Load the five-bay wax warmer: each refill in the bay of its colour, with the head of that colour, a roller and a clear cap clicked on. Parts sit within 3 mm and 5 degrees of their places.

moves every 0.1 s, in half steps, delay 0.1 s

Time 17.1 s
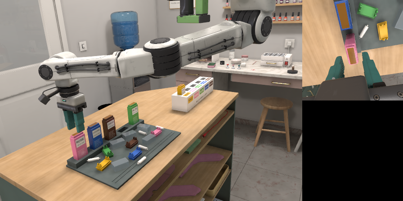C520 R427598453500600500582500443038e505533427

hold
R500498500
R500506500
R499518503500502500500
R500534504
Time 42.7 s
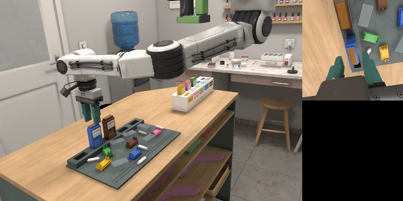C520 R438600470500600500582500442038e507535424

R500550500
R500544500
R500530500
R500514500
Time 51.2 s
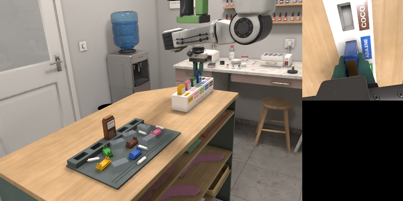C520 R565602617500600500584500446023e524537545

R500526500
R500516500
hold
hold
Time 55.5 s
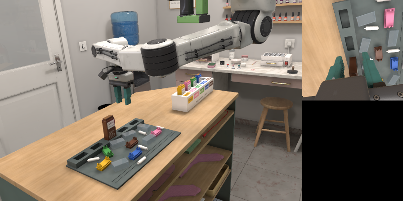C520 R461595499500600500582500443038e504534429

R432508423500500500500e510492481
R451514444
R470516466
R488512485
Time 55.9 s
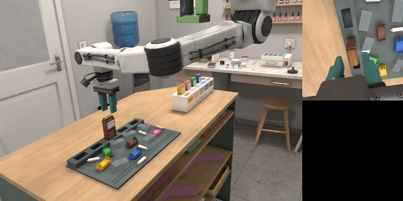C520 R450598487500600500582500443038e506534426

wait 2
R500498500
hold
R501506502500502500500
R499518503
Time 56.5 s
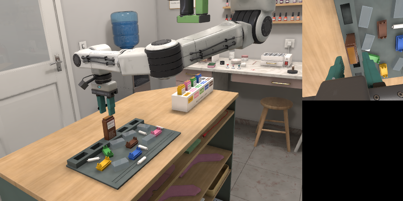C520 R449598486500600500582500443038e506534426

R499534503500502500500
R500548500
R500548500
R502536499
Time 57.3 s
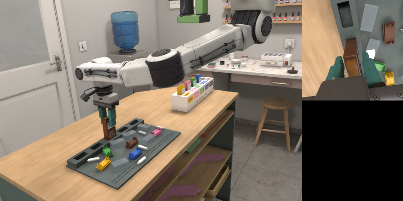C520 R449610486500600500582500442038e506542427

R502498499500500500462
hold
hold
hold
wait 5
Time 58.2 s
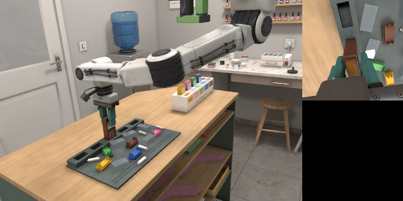C520 R449610486500600500582500442029e506542427

hold
hold
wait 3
R500484500e496484500
R502466506
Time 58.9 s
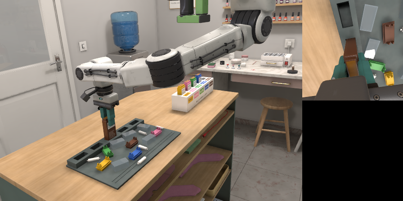C520 R449610486500600500582500442023e506542427

R511448528
R525442555
R536450578
R540462590
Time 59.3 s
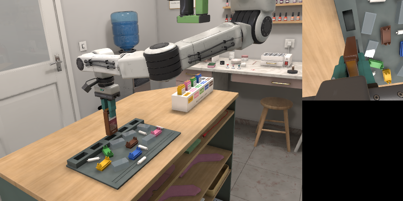C520 R452601492500600500582500442023e504536428

R543468597
R543470597
R545472596500498500500
R547474596
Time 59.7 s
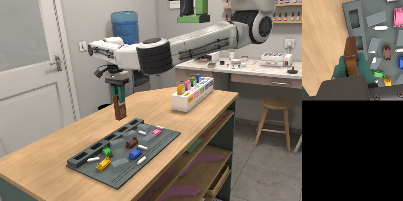C520 R462593514500600500582500442023e497534442

R552474594
R556476592e480492565
R559478589e481488569
R563478587e486500570
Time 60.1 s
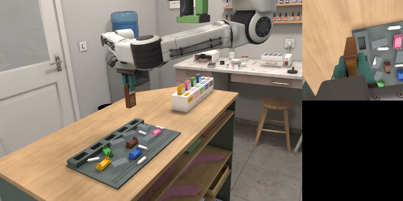C520 R473588534500600500582500443023e493532456

R566478584
R568482583
R571482580500498500500
R575484579
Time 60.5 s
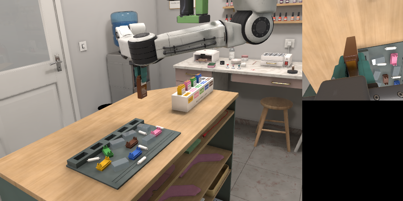C520 R485584550500600500582500443023e491533468

R578484575e500486579
R579486575e502474580
R579486573e507478581
R581486572e513488585
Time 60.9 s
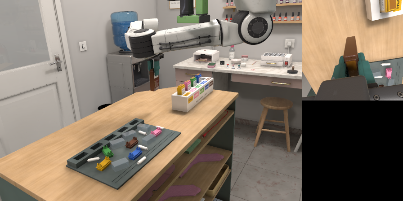C520 R501581567500600500583500444023e491530485

R581486572e518492587
R581486572502498499500e524496585
R581486572e528494586
R581488572e533490588
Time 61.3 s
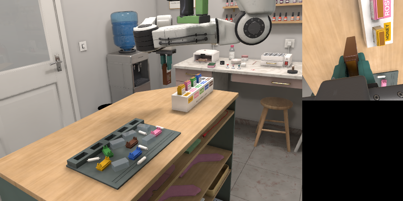C520 R518579582500600500583500444023e495528503

R581488572e537488587
R581484572
R583486571
R581486572
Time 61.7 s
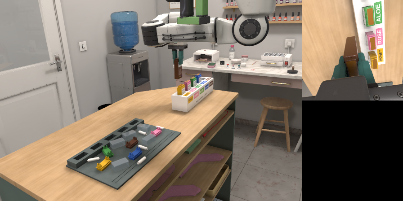C520 R535576598500600500583500444023e503526522

R581486572500498500500e563488583
R581486572e568484579
R583490571e570484572
R581496572e578492571
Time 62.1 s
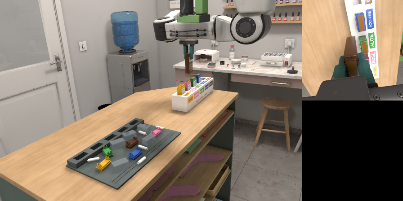C520 R553573613500600499584499445023e516524540

R581502572
R577512567
R558546553
R539568535e545526524
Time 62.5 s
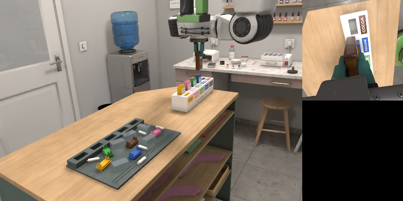C520 R570574628500600499584499445023e534523555

R517566517
R504546505
R500522500
hold
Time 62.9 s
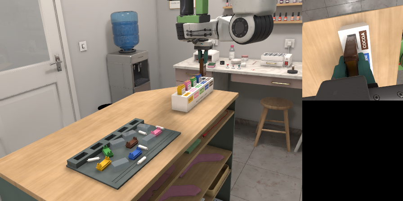C520 R575587633500600500584500445023e541528558

R499500498500498500500
hold
hold
R499504498
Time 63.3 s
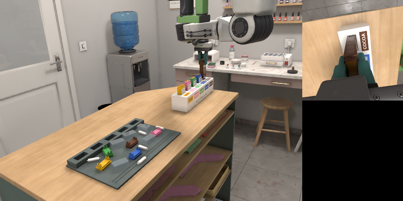C520 R575588633500600500584500446023e540529558

R501510497
R501514497
R501516497
R500522500
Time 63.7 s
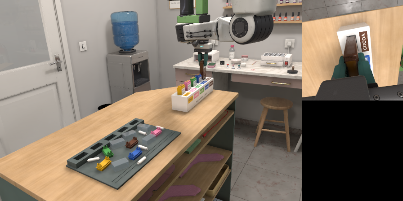C520 R575590633500600500584500446023e540530558

R500532500
R500548500
R499556498
R499552498
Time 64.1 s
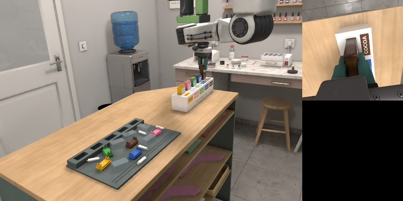C520 R575599633500600500584500446023e541536557

R500540500
R500526500
R500514500
hold
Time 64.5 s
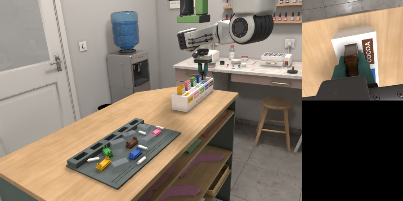C520 R575606633500600500584500446023e542540557

hold
R499502498500500500515
hold
hold
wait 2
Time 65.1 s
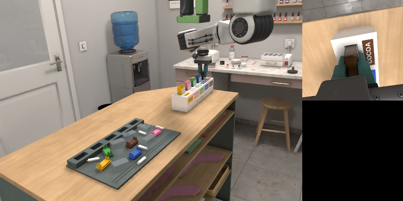C520 R575607633500600500584500446023e542540557

hold
hold
hold
R502482499
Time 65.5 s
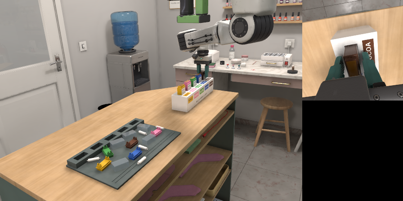C520 R575607633500600500584500446038e542540557

R499460498e493476503
R495432491e477456496
R486414480e463456488
R470420454e440466471
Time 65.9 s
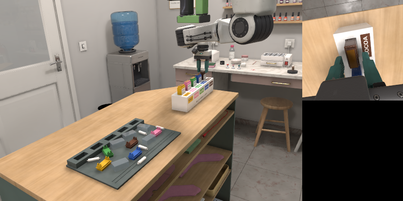C520 R574597631500600500584500446038e540535557

R452442430500498500495e416476448
R442468413
R439486407
R439500406
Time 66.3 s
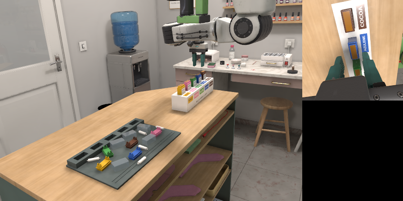C520 R564586616500600501585500447038e524530547

R438506404e426510417
R438512404498498501500e430508411
R439516406e438510408
R439518407
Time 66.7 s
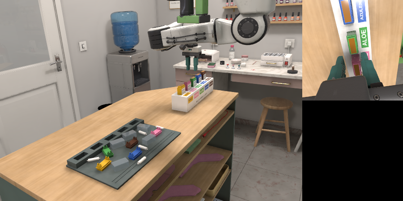C520 R551588596500600501585501447033e508532529

R439518406
R441518405
R439518407499498498500e462508393
R439518407
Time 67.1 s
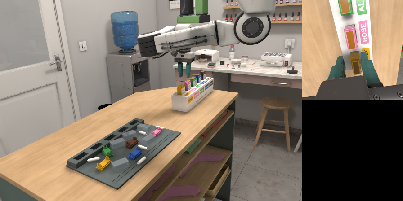C520 R538592576500600501585500447033e497536508

R439516407498498501500
R439516407
R439518407
R439516407e498502381
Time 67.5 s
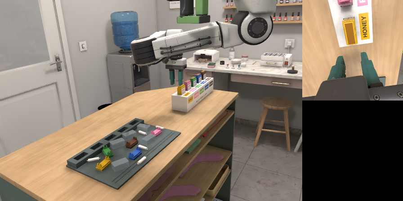C520 R525595557500600500586500449033e492538484

R439516407500498500500e506496385
R439516407e513494386
R439518407
R439516407
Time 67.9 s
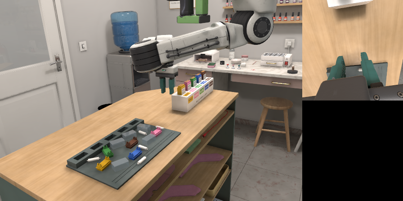C520 R512599537500600501586500449033e493538459

R439516407
R439516407498498501500
R439516407e540494412
R439516407500498500500e542492420
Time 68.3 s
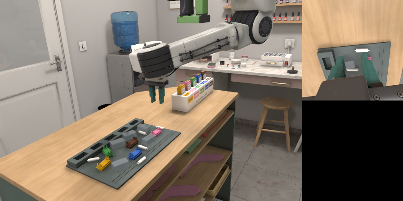C520 R499603517500600500587500450033e500538437

R439516407e544488424
R439518407
R439518407
R439516407500498500500
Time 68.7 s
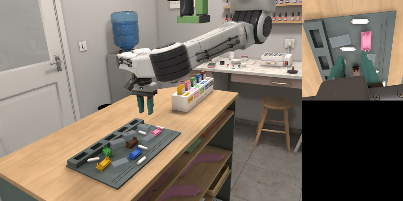C520 R486607497500600500587500450033e510536421

R439516407
R439516407498498501500
R439516407e526496473
R440516409e523494476
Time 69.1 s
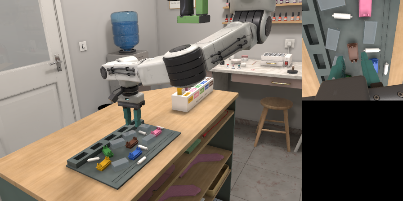C520 R473610478500600500587500452033e518537411

R439518407e519500482
R439518407500498500500e518504485
R439518407e512508491
R443520410e506510498
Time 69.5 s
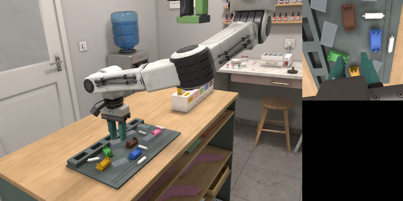C520 R460614458501600500588499452033e522537407

R447522417e503510501
R460524438
R476522464499498503500
R490512485
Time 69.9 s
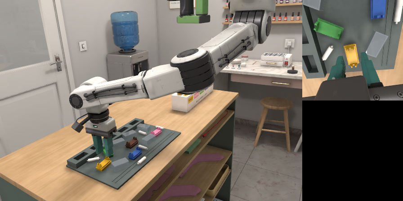C520 R450619442500600500588500453033e522540408

hold
R500500500
hold
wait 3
R501500502
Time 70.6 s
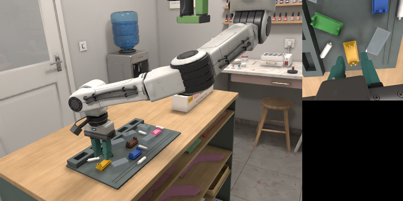C520 R450620441500600500588500453033e522540408

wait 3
R498508501500502500500
R496516501
R497524503
R498528501
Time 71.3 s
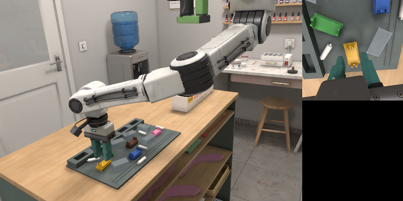C520 R449622442500600500588500452033e522542409

R500530500
R502526499
R502518499
R500512500
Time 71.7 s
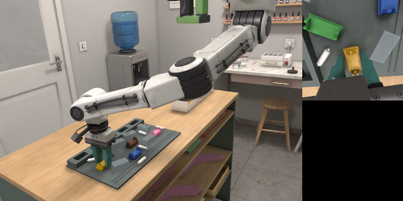C520 R449628442500600500588500452033e522546410

hold
R500502500
R500500500500500500467
hold
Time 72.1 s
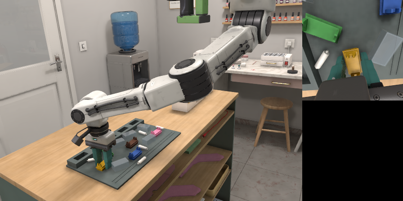C520 R449630442500600500588500452033e522546410

hold
hold
hold
hold
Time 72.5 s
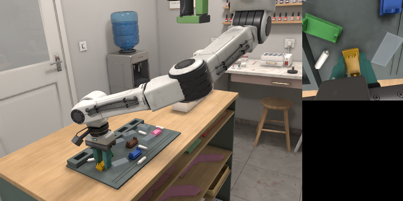C520 R449630442500600500588500452028e522546410

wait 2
R503482501
R505462507
R519442527e501466487
R534434549e504458483
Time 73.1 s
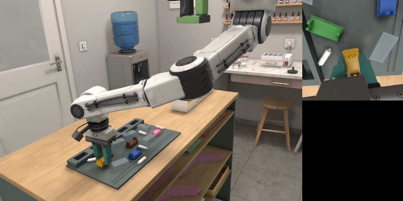C520 R450625443500600500588500452028e522544409

R548440570500502500500e500464489
R556454581e498472494
R559464589501502497500
R561472593501502497500
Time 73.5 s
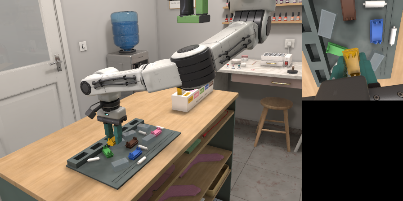C520 R460613458499600499587500452028e523537407

R561476593
R562480592500502500500e477490519
R562480592
R563482594
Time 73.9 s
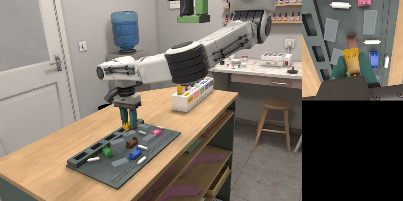C520 R473608478500600500587500450028e519535409

R561482594502502499500
R561482593
R562480592500502500500e457498555
R562480592e453494563
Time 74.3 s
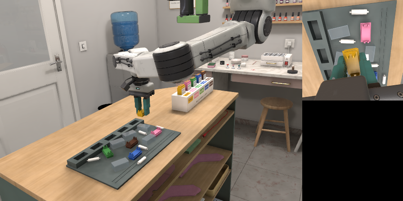C520 R486604498500600500586500450028e512535418

R561480593499502498500e452498571
R561482593e455506579
R562482592500502500500e457504585
R562482592e460502592
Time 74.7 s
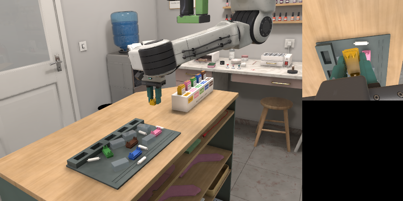C520 R499600517500600500586500449028e502535433

R562480592502502499500e465500599
R561480594
R562482592500502500500
R562482592
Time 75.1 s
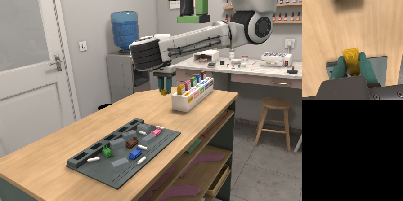C520 R513596537500600500585500448028e494535454

R562480592500502500500e488492616
R561480593
R560484591
R558490585502502499500
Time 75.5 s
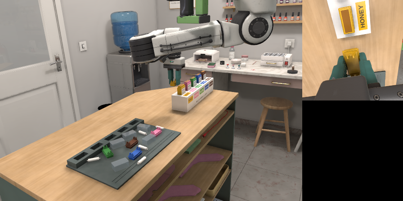C520 R526592557500600499585500447028e491534479

R544500565
R527508539
R513508517
hold
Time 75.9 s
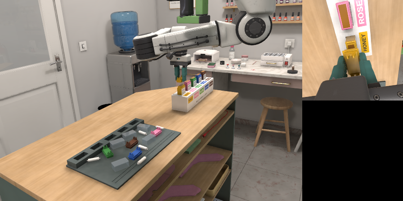C520 R534593569500600500584500446028e493536496

R500500500
hold
hold
R500514500500502500500
R499526503e503508503
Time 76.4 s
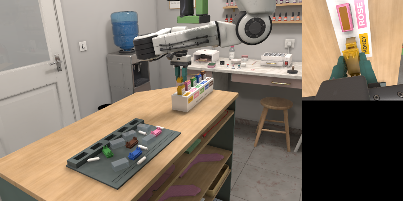C520 R534594569500600500584500445028e494537497

R499526503e503508503
R500518500e500502500
R501516497e502508499
R500518500
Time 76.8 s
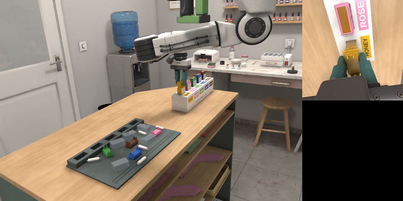C520 R534598569500600500584500445028e494538497

R500532500
R500540500
R500532500
R500530500
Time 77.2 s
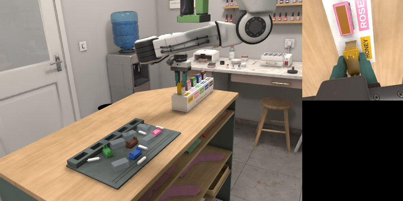C520 R534600569500600500584500445028e494539497

R500518500
R500506500
R500494500
R500484500
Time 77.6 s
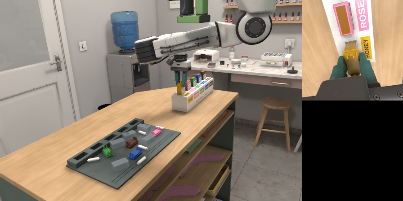C520 R534600569500600500584500445028e494539497

R500484500
hold
hold
R500506500
R500512500500502500512
